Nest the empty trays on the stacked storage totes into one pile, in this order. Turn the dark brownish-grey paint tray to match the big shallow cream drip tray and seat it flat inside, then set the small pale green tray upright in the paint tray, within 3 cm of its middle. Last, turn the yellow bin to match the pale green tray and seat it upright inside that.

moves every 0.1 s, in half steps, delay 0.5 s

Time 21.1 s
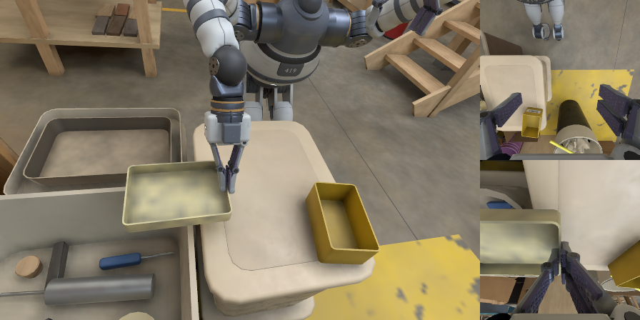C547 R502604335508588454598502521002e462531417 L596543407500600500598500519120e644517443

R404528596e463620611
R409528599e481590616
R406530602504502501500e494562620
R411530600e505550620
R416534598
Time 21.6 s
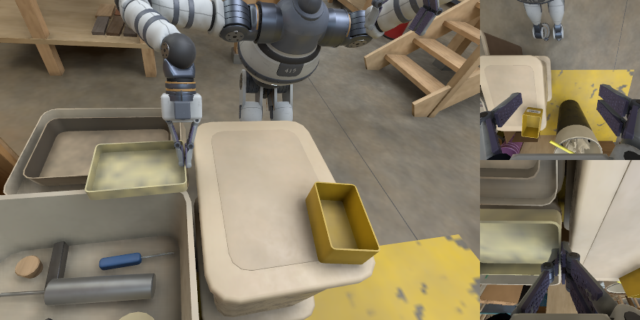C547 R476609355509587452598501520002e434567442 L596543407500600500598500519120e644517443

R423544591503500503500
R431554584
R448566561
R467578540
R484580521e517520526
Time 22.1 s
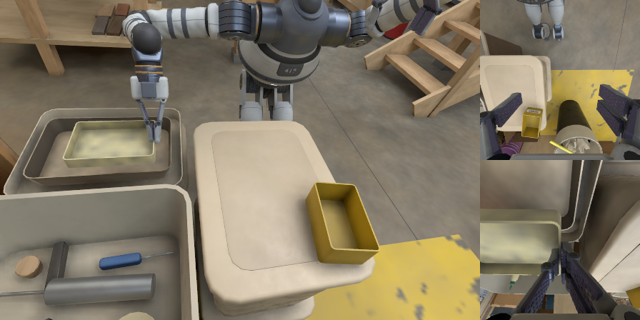C547 R454616379508587452598501519002e433585472 L596543408500600500598500519120e644517443

R494570508e513520513
R499556501e507514504
R500544500
R500534503
R501526501e499494501
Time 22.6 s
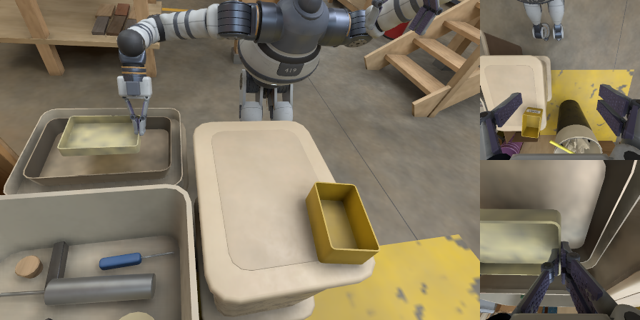C547 R440632394508588453598501519002e439592489 L596543408500600500598500519120e644517443

hold
R500504500
hold
hold
R500500500500500500534
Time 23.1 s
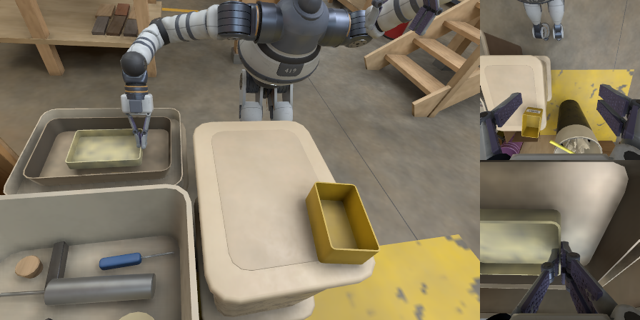C547 R440644395508588453598501519002e440594490 L596543408500600500598500519120e644517443

hold
hold
hold
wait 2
R500488500
R500468500
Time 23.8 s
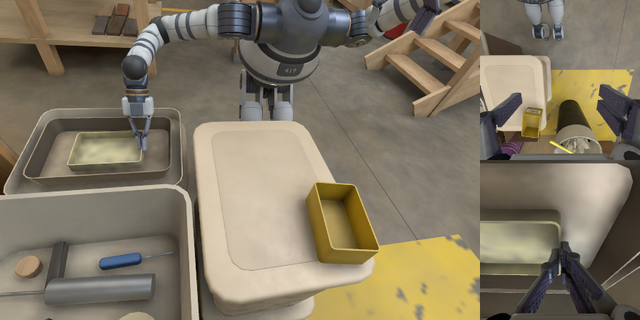C547 R440645395508588453598501519014e440594489 L596543408500600500598500519120e644517443

R504440499
R514414495500496500500e489480488
R534398484501490501500e481476469
R563396470503480503500e473472443
R591408456504472504500e467464420
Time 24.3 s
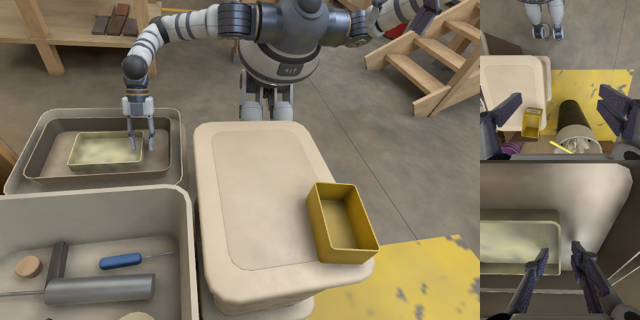C547 R440644395507588453598502519040e440593490 L596543408500600500598500519120e644517443

R610424450506466506500e468456400
R623438446506462506500
R624452444506460506500
R628458443504460504500
R630462441504460504500
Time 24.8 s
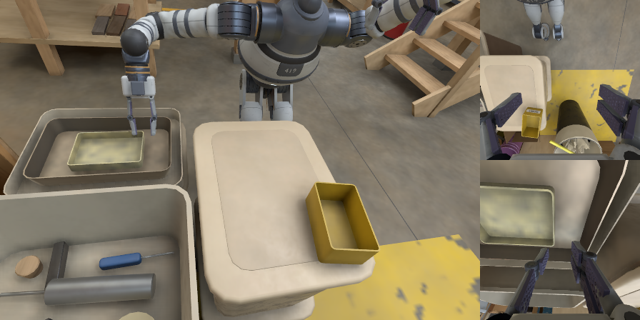C547 R449621391510589455596503527040e435586480 L596543408500600500598500519120e644517443

R631464443504460504500
R631464443504458504500
R631464443503458506500
R630464441503460506500
R628464443504460504500
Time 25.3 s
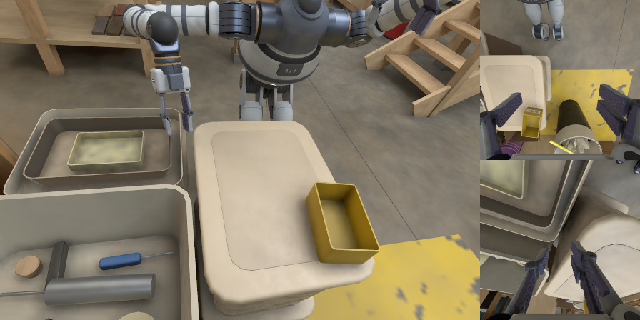C547 R479608378518592464582506556040e432570449 L596543408500600500598500519120e644517443

R628464443504460504500
R630464441501460504500e615464406
R631464440501460504500
R631466443503460503500
R628470443503460506500
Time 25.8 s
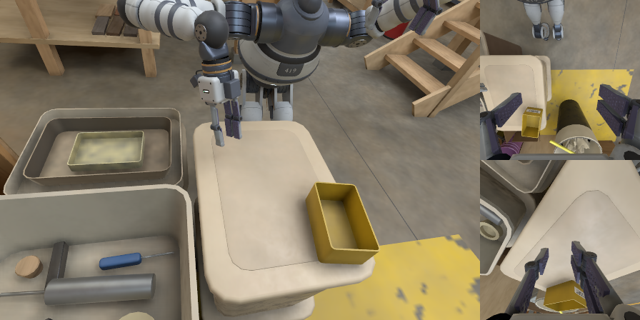C547 R511599364523594476558507581040e449552418 L596543408500600500598500519120e644517443

R618478447501464504500
R608488451501468504500
R591502459500472503500
R573518466499478501500
R550528474499484501500
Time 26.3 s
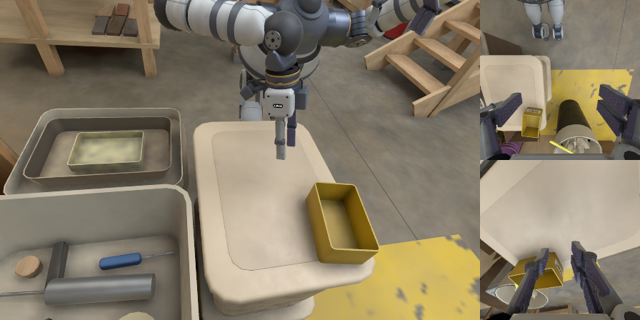C547 R543590350524596489526504596040e482544398 L596543408500600500598500519120e644517443

R527532485
R511524492
hold
hold
hold
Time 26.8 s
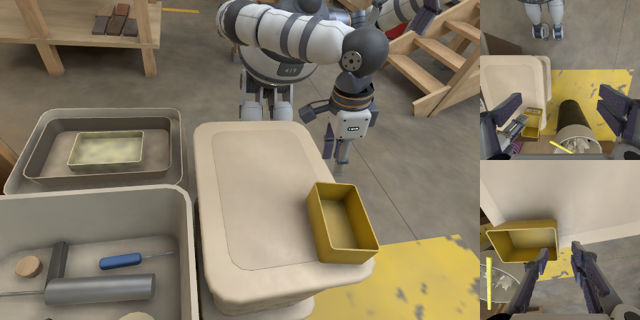C547 R566590340522597498502502600040e516548395 L596543408500600500598500519120e644517443

R499500499
hold
hold
R500520500
R500540500501498501500
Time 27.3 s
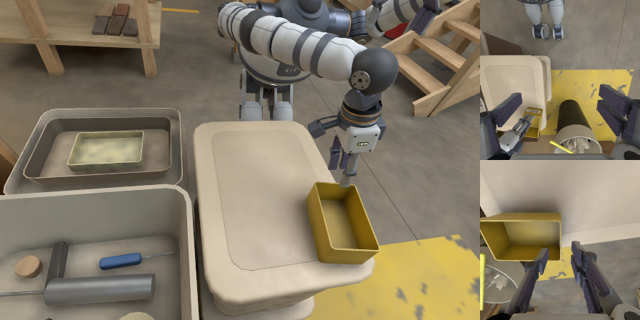C547 R569594339522598498500502600040e517549394 L596543408500600500598500519120e644517443

R500554500
R500554500504500501500e494532491
R500546500
R500536500
R500518500
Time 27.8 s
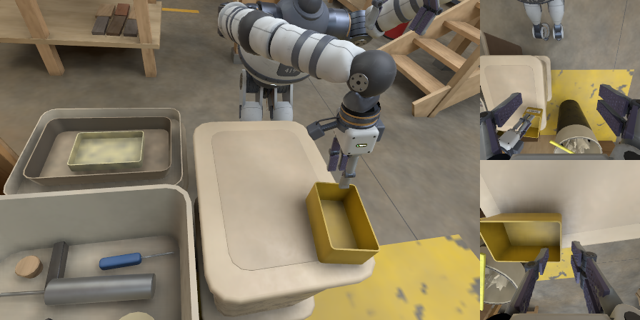C547 R568598339522598498499502600040e516551394 L596543408500600500598500519120e644517443

hold
hold
R501500501500498500460
hold
hold
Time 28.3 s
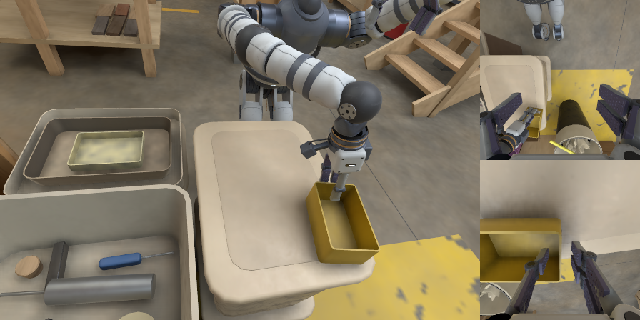C547 R569608339521598500499500600040e515557392 L596543408500600500598500519120e643518443

hold
hold
hold
hold
hold
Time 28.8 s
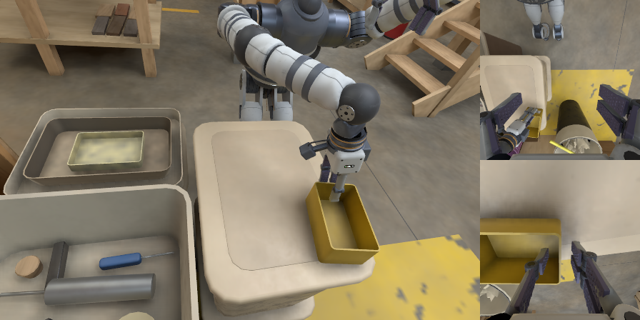C547 R569608339521598500498500600039e515557392 L596543408500600500598500519120e643518443

R500496500
R500484500
R500468500
R499456501
R499450501
R499454501497500500500
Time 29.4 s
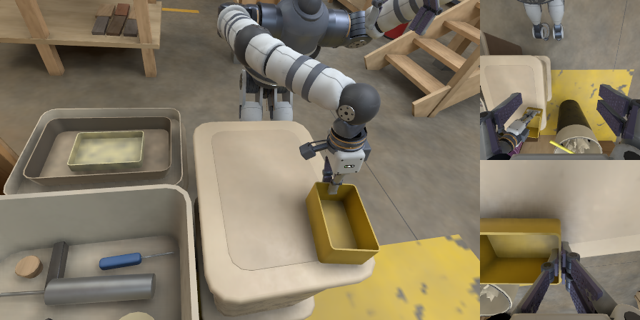C547 R569608339521598500498500600002e515557392 L596543408500600500598500519120e643518443

R499464501
R500480500
hold
hold
hold
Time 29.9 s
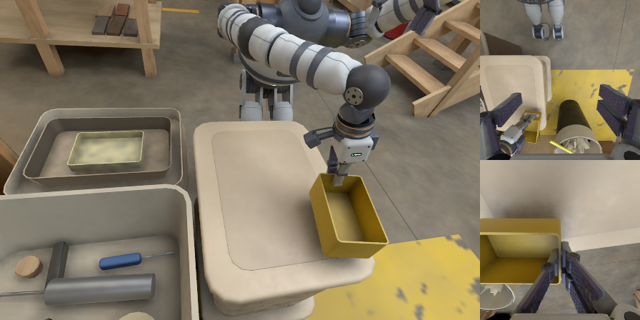C547 R568598339521598500498501600002e517552394 L596543408500600500598500519120e643518443

hold
R480500508500506500500
R456502518500514500500
R425502528500522500500e377488496
R405504539500528500500
R385506548501534499500
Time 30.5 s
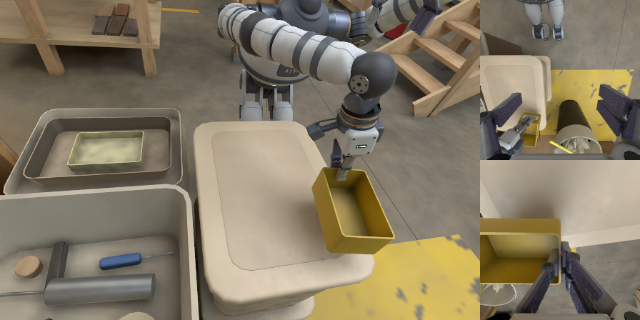C547 R568596339521598499498501600002e518550394 L596543408500600500598500519120e643518443

R372510554503538500500
R366510557503540500500e361506551
R366508557503540500500
R365508556503540500500
R365510556504540501500
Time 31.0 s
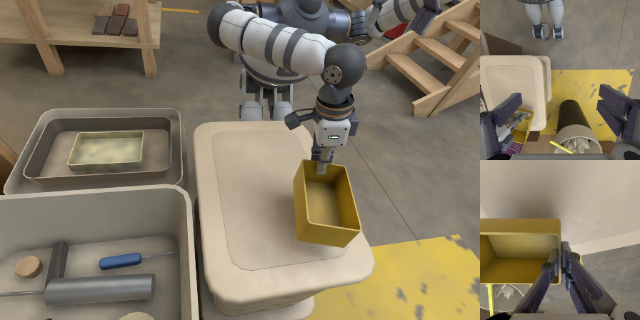C547 R553597345520598494515503599002e488547396 L596543407500600500598500519120e644517443

R363508557503540503500
R365508556501540501500
R363510557501540501500
R366510557503540500500
R368510556503540503500
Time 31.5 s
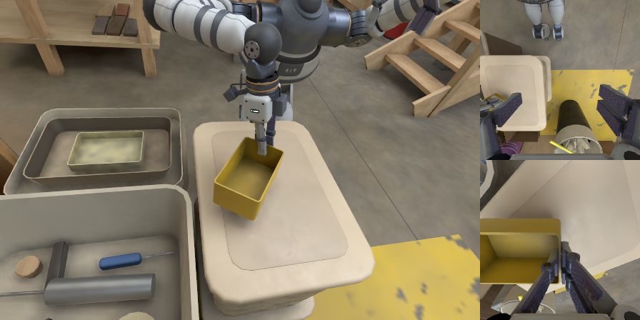C547 R520599359519597488548502588002e455550412 L596543407500600500598500519120e644517443

R366510554503540503500
R365512556503542503500
R365514556501542501500e479560590
R369520554501540501500e487546587
R375528552503538503500e493530585
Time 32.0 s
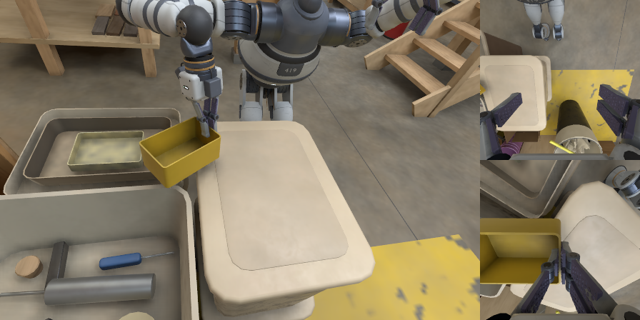C547 R486601373514597483575501566002e436562437 L596543408500600500598500519120e644517443

R385542548501534504500e500528572
R399554542500530503500
R432574530500522503500
R460588519501512501500
R483588508
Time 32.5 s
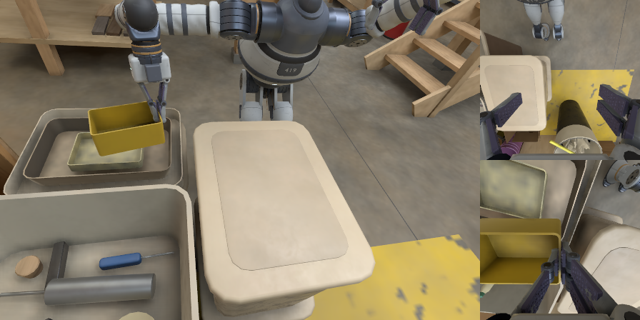C547 R454605386508598480593500537002e431575459 L596543408500600500598500519120e644517443

R494580503
R499564501
R500550500499502501500
R500538500
R499530501
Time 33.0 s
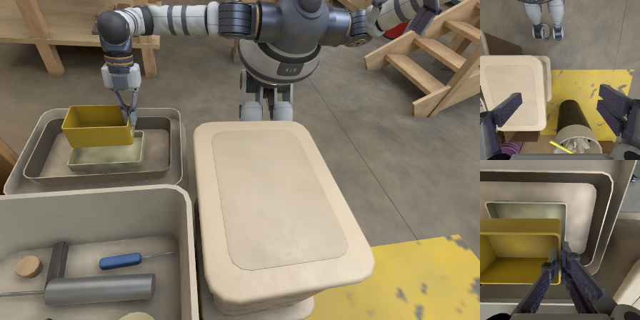C547 R435622393504598479598500519002e432580471 L596543408500600500598500519120e644517443

R500516503
R500506500
R500502500
hold
hold
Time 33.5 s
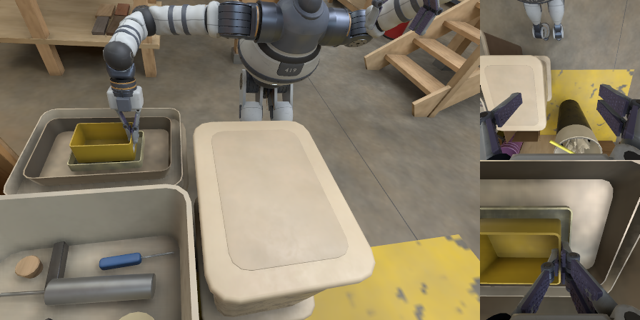C547 R435636393503598479598501518002e432581473 L596543408500600500598500519120e644517443

R500502500500500500534
hold
hold
hold
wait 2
R500490500
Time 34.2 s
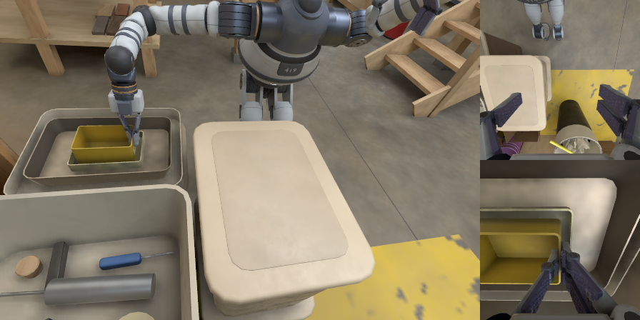C547 R435637393503598479598501518004e432581473 L596543408500600500598500519120e644517443

R500472500
R501446501
R503424503e499498493
R508412509501500501540e499500493
R520414517501500501540
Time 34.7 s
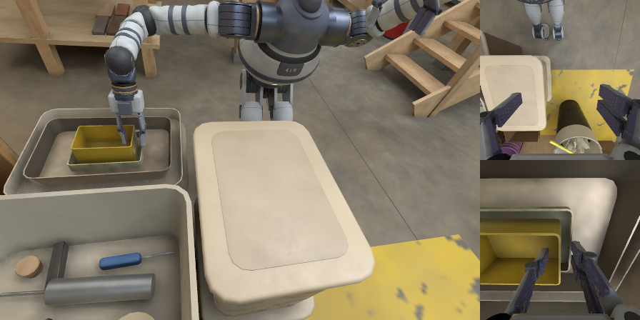C547 R435637393503598479598501518040e432581473 L596543408500600500598500519120e644517443

R525424523500500500540
R525440526501500499540
R522454523501500499540
R518466519501500499539
R511478512
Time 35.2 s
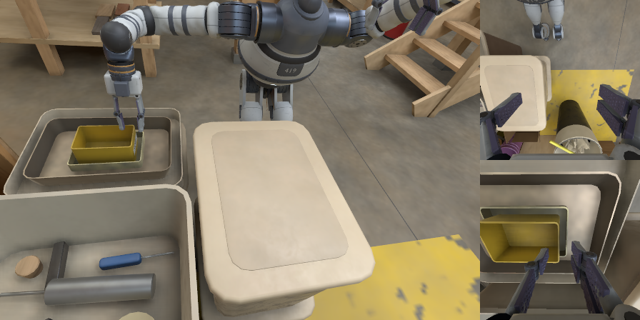C547 R437619395502598479598502518042e432581473 L596543408500600500598500519120e644517443

hold
R503498500
hold
hold
hold
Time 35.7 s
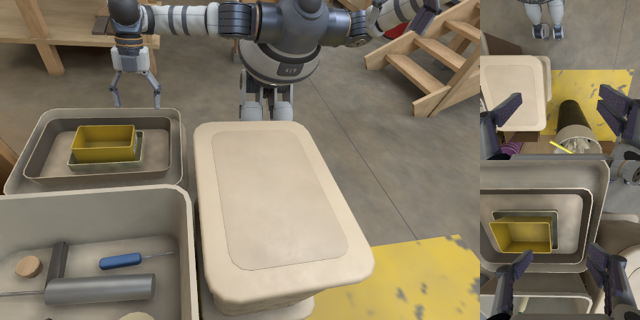C547 R442608400503598479598501518115e432580473 L596543408500600500598500519120e644517443

hold
hold
hold
hold
hold
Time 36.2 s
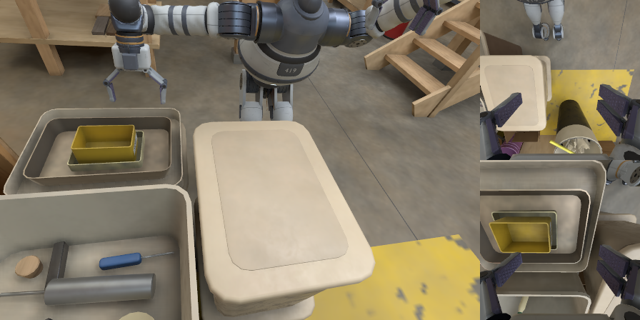C547 R442608400503598479598501518120e432580473 L596543408500600500598500519120e644517443

hold
hold
hold
hold
hold
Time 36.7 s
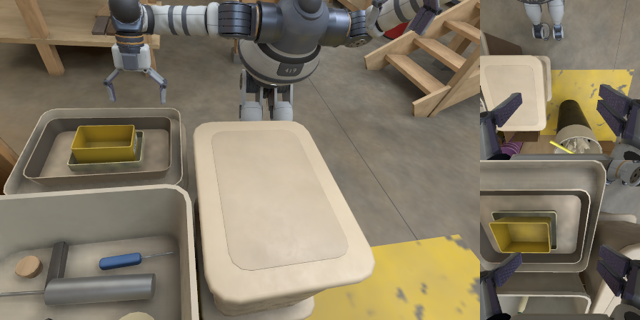C547 R442608400503598479598501518120e432580473 L596543408500600500598500519120e644517443

done
